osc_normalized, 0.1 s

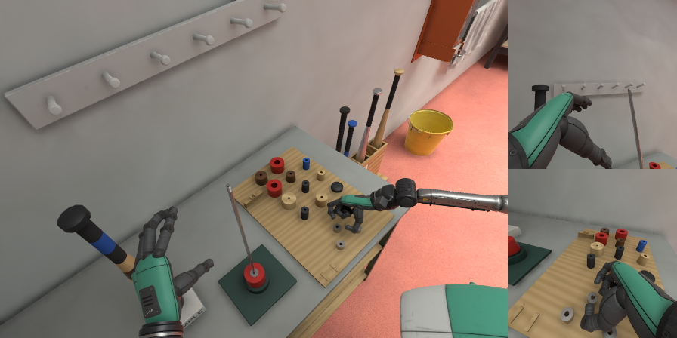R 487 -239 53, -2 55 -83, 100 2 -1, 24, tips 16 20 106, 16 74 107, 6 44 74, -10 40 66, -22 39 60. L 541 162 412, 55 -71 -44, -66 -5 -75, 96, tips 15 12 123, 21 -106 124, 4 -106 125, -13 -107 122, -28 -104 102. Base. Camera 265 175 839, 57 -35 -75, -63 -77 -11

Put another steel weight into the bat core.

[0.007, -0.001, -0.058, 0.000, 0.000, 0.000, 0.61, 0.003, 0.006, 0.000, 0.001, -0.009, 0.000, 0.000, 0.000, 0.000, 0.000, 0.000, 0.000, 0.000, 0.000, 0.000, 0.000, 0.000, 0.000, 0.000, 0.000, 0.000, -1.00, 0.000, 0.000, 0.000, 0.000, 0.000, 0.000, 0.000, 0.000, 0.000, 0.000, 0.000, 0.000, 0.000, 0.000, 0.000, 0.000, 0.000, 0.000]
